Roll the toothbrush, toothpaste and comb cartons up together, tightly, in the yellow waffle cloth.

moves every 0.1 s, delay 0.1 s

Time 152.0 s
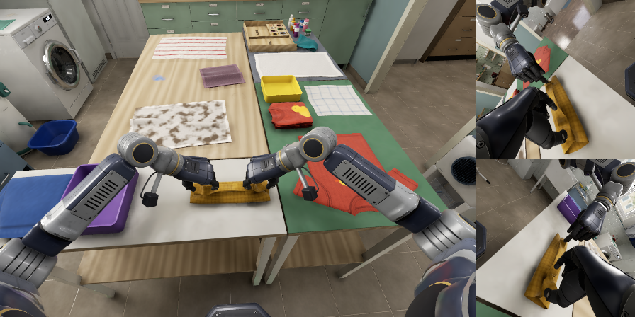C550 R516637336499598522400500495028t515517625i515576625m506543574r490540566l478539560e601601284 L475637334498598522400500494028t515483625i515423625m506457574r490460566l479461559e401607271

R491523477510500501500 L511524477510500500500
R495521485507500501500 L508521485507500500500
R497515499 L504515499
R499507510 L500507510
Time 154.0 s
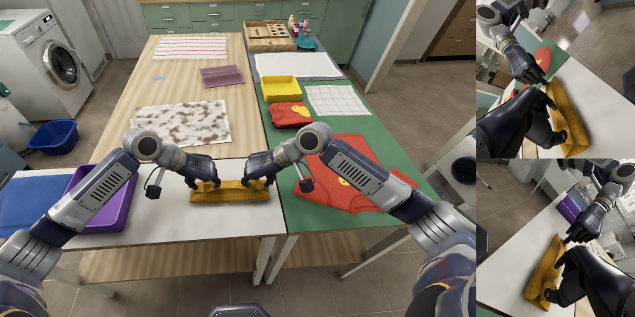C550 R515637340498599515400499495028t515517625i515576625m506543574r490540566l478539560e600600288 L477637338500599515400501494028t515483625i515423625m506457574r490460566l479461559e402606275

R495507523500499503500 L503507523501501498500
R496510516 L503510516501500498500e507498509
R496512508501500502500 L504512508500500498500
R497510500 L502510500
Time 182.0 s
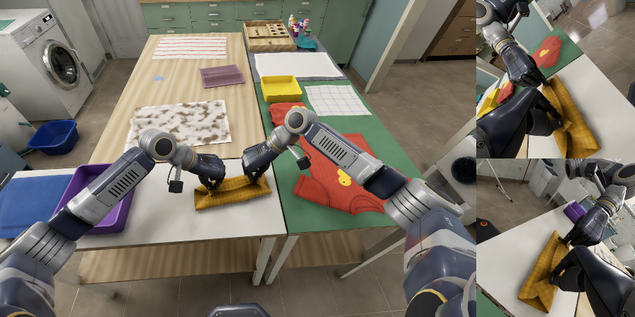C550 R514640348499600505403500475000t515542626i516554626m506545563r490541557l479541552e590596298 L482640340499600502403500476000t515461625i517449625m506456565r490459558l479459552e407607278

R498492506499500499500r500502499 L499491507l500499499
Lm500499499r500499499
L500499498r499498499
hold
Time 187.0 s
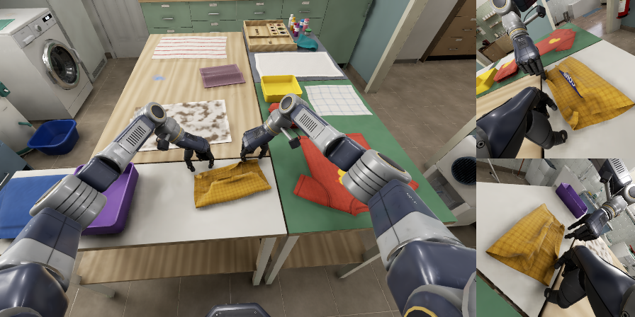C550 R514649376497599511403500475028t515518624i515577625m507544574r490541566l479539560e570589310 L469649365504598482403500476029t515483625i515423626m506456574r490459564l478460558e420594297

R499481497503500501500e510494500 L502482497507500502500e487497495
R501479490 L504479490505500502500r500501501l501501501
R502480482501500500500 L506479483503500501500
R503484475 L508484477
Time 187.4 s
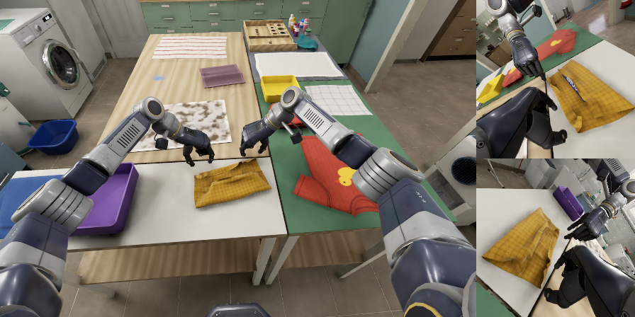C550 R513641375496599515403500475028t515518624i515577625m507544574r490541566l479539560e574587310 L470641364502600491403500476028t515483624i515424626m506456574r490460566l478461559e415594294

R504489473 L509489475
R503495482 L506495483
R501498493
hold
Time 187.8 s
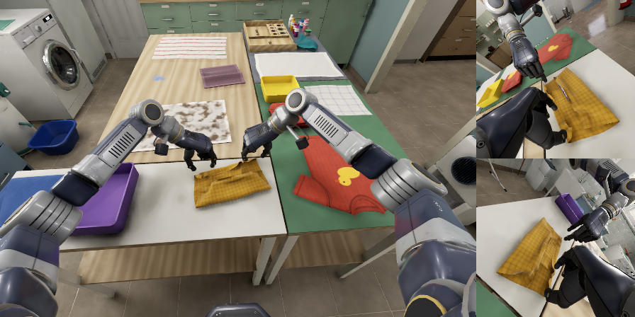C550 R514637366496599515403500475028t515518624i515577625m507544574r490541566l479539560e583590305 L472637356502600492403500476028t515483624i515424626m506456574r490460566l479461559e410597290

R499500500
hold
hold
L501498498
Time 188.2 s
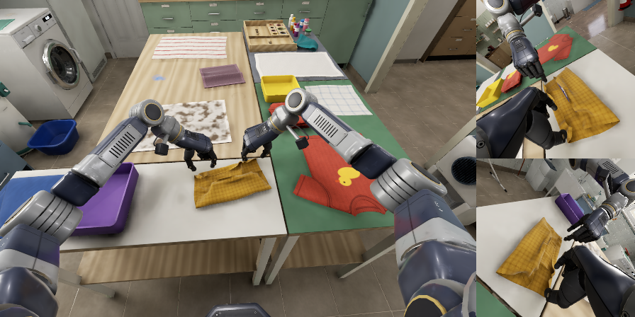C550 R514637366496599515403500475028t515518624i515577625m507544574r490541566l479539560e583590305 L472637356502600491403500476028t515483624i515424626m506456574r490460566l479461559e410597289

L501498498
R500499499
hold
hold
R500500497500508501500t500503500i500497500 L503500495501500500500t500495500i500506500
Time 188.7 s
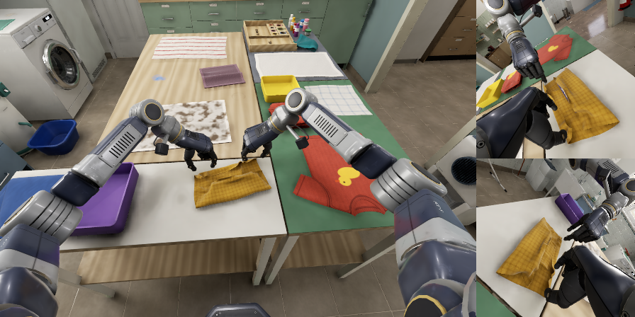C550 R514637366496599515403500475028t515518624i515577625m507544574r490541566l479539560e583590305 L473637356502600491403500476028t515483624i515424626m506456574r490460566l479461559e410597290

R501501495499515501500t501512498i502488498m500500498r500500499l500500498e511505492 L506500491502500500500
R501501494498517501500t501503500i501497500m500499500r500499500l501500500e512504492 L508501489502500501500t500495500i500506500
R501501495497517501500t501512498i501488498m500500498r500500498l500500498 L508501489t500499500
R500502495497517501500t499496501i499503501m500500501r500500501l500500501 L507501490501500501500t500495499i500507499m500500499r500500499
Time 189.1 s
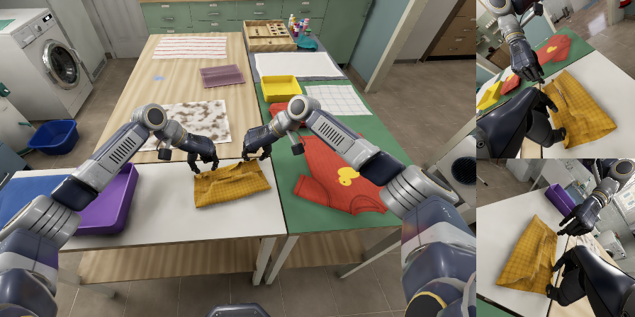C550 R515638365498599513400499496018t516524623i516570625m507543573r490540565l479539559e588591302 L475637353501600494403499476020t515478624i515430626m506456574r490460566l479461559e409598288

R500502495498517501500r500500501 L507500490502500501500t500498500i500501500m500501500r500499500e498501497
R500502495498517501500t499494501 L508501490502500500500r500500501e498501497
R501501495498517501500 L508501490502500500500m500500501r500500501
R501501495498517500500 L507501490
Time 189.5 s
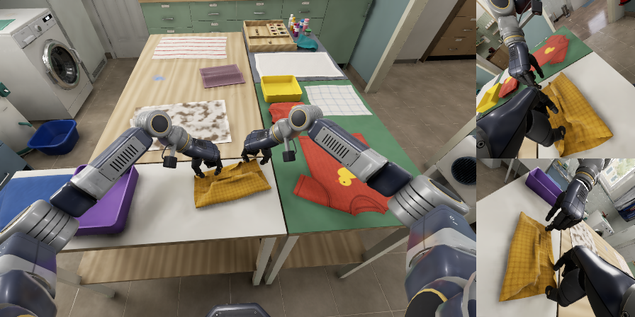C550 R515639363500600509403497522021t515522624i515572625m507544574r490540566l478539560e592594298 L479638349500600496403499476017t515476624i515432626m507457574r490460566l479461559e408600286

R500501495498517500500 L507501490501500501500
R500502495498518501500 L507501491501500501500
R501502495498518501500e505502495 L507502491502500501500
R501501496498517501500 L505503492
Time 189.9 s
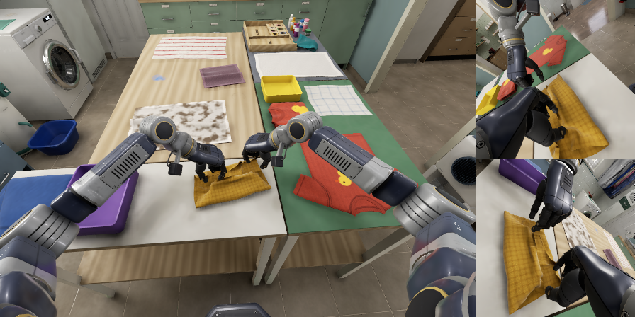C550 R515640361501600506412498547021t515522624i515572625m507544574r490540566l478539560e594596295 L482639345499600498403499475018t515476625i515431626m507456575r490460566l479461560e408601285

R500501495497517501500 L504504494
R500502495497517501500 L504505495
R501502495498517501500 L504505495
R501503495498517500500 L503505495
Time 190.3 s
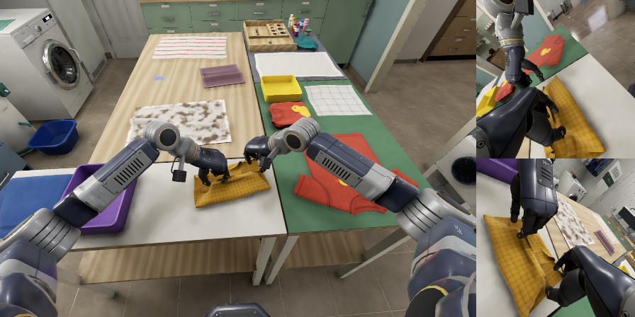C550 R515641360500600502427499568021t515522624i515572625m507544574r490540566l478539560e595598293 L484641343499600499403498475018t515476625i515431626m507456575r490460566l479461560e408603283

R500505495498515500500 L502506496501500500500
R500508495499511500500e498505497 L501507498
R500511495500507500500 L500507498
R500512496 L500507498
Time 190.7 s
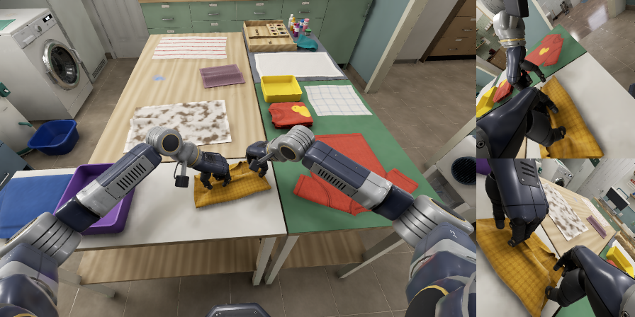C550 R516644358500600500442500582021t515522624i515572625m507544574r490540566l478539560e594601291 L485644342499600500403499476018t515476625i515431626m507456575r490460566l479461560e409605282

R499511497500501500500 L500506499
R500507499 L500504500
L500501499
hold
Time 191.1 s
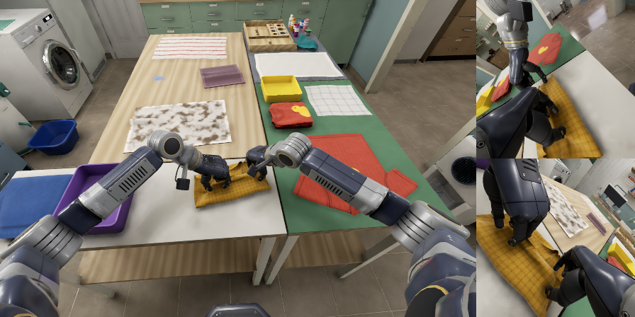C550 R516648357500600500444500583021t515522624i515572625m507544574r490540566l478539560e594603289 L485646342499600500403499476017t515476625i515431626m507456575r490460566l479461560e409606281

hold
R500500499t500503501i500496500 L501500500t500495500i500505500
Rt500504501i500495500 L502501500500500499500t500494500i500506500
R500500499t500504500i500495500 L502501500i500506500
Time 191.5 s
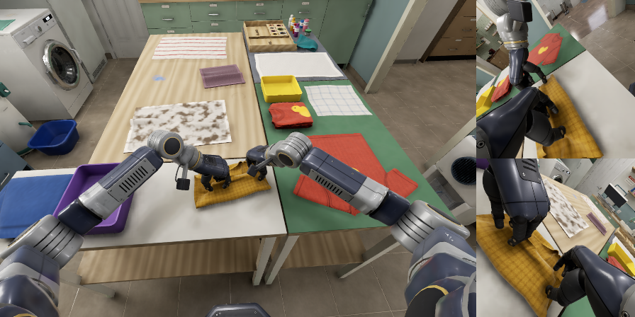C550 R516647357500600500444500583019t515524624i515570625m507544574r490540566l478539560e594603290 L485646342499600500403499476015t515474625i515433626m507456575r490460566l479461560e409606281

Rt501505500i500495500 L502500500t500495500i500507500
Rt500506500i500495500 L502500500t500495500i501507500
Ri500495500 L502501500t500495500i501507500
R500501499t500505500i500494500 L502501500t500495500i501507500
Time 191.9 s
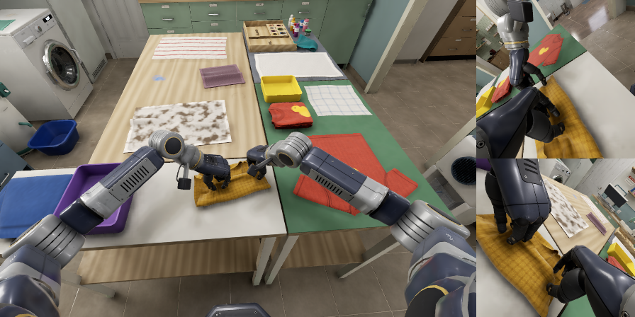C550 R516647357500600500444500583011t515529625i515565626m507544574r490540566l478539560e594603290 L486646343500600500403500476006t515469625i516441626m507456575r490460566l479461560e410606282

Rt501505500i501494500 L502501500t500494499i501507499
R500500500t501505500i501494500 L502501500t500494500i501507499
Rt500505500i501494500 L502500499t499494499i501507498
R499500499t500505500i501494500 L502500499t499495500
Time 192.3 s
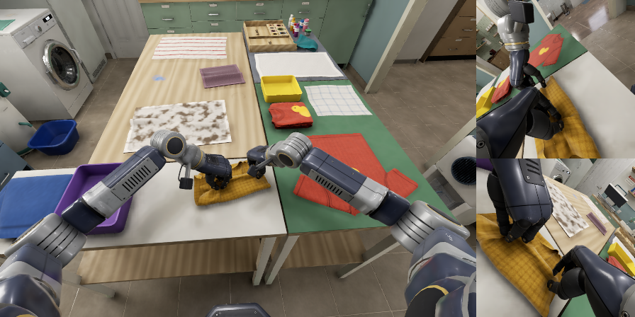C550 R516648357500600500444500583001t515535625i516558626m507544574r490540566l478539560e594603289 L487646343500600500403500476000t516464625i517448626m507456575r490460566l479461560e410606282

Rt500505500i501494500 L503501499t499493499
R500500499t500506500i501494499 Lt500492498i501505499m500500499r500500499
Rt500506499i501493498 L502501500t502481493i503516494m500500497r500500497l500500498
Rt500508499 L502501500t503471487i505526487l501500497
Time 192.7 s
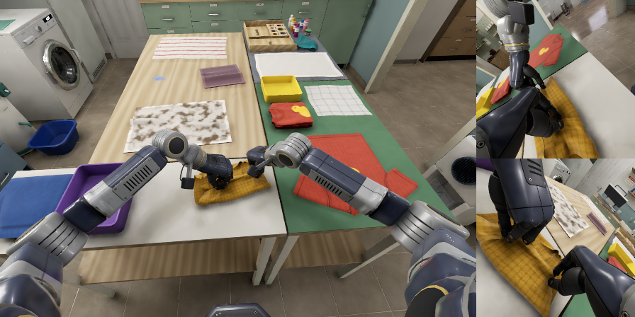C550 R516648358500600500444500583000t515538625i517553626m507544574r490540566l478539560e594604289 L488646343499600500403499475000t515463625i517449626m507456574r490460566l479461559e411606283

Rt501509497i501493498 Lt503467485i506529484m500500497r500500497
Rt502520493i503482493m500500498r500500498l500500498 Lm500500497r500500497l501499497
Rt503529486i505472486m500500497r500500497l501500497 Lm500500497r500500497
Rt504532485i506470484m500500497 Lm500500497r500500497l500500498
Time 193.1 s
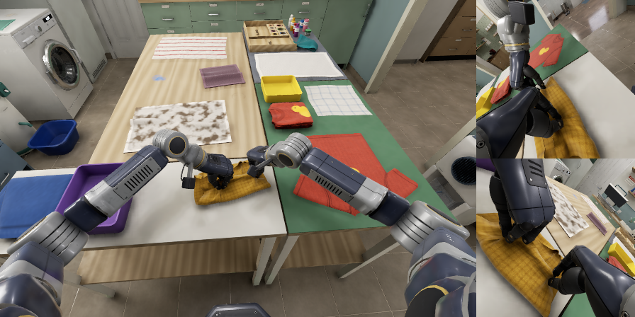C550 R516648358500600500444500583000t515539625i516552626m507544573r490540565l478539559e594604289 L488646343499600500403499475000t515463625i517450625m507456570r490460562l479460556e411606283

Rm500500497r500500497l501501497 Lm500500497r500500497l500500498
Rm500500497r500500497 Lm500500497l500500498
Rm500500497l501500498 Lm500500497r500499497l500499498
R500499499m500500497r500500497l500500498 L500500499m500500497l500499498
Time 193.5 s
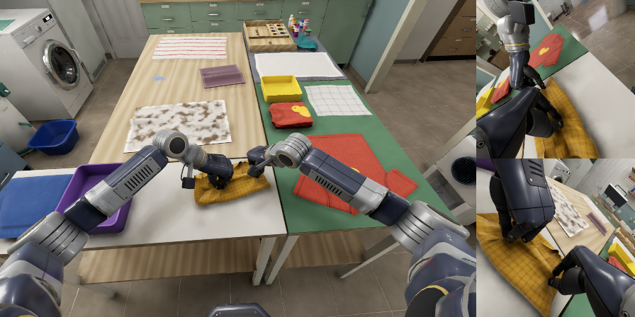C550 R516648358500600500444500583000t515539625i517552626m507544569r490540561l479540555e594604289 L488646343500600500403499475000t515463625i517450625m507456566r490460559l479460553e411606283

R500492499m500500497l500500498 L501495498m500500497
R500485497m500500497r500501497l500500498 L501490496501500500500m500499498r500499499l500499499
R502483491500498500500m500500497l500501498 L502488492503500500500l500499499e494496499
R504484486500497500500r500501498 L502487488505500501500r500499499
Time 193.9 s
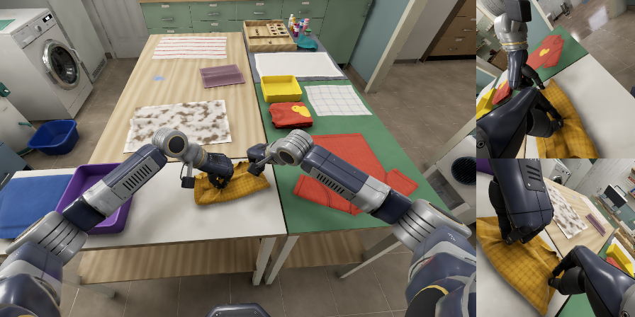C550 R516644356500600500443500582000t515539625i517552626m507544565r490541558l479540553e594603289 L488644342499600501403500475000t515462625i517450625m507456563r490459557l478459551e411605283

R505484481500496500500m500501498r499501498 L503487484507500501500r499499499
R505486481500495500500l500501499e511494495 L504489483507500501500
R504492488r499501499 L502493489r499498499
R501497496r500502499l500501499
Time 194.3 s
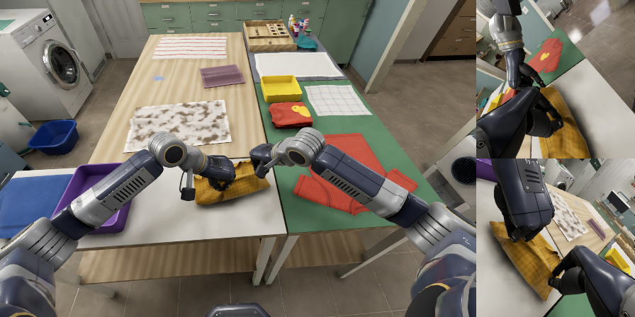C550 R518638350500600500438500579000t515539625i517552626m507545563r490542556l478541551e598601287 L490639337498599510403500475000t515462625i517450625m507455563r490458556l478458551e407606280

hold
hold
hold
R500499498
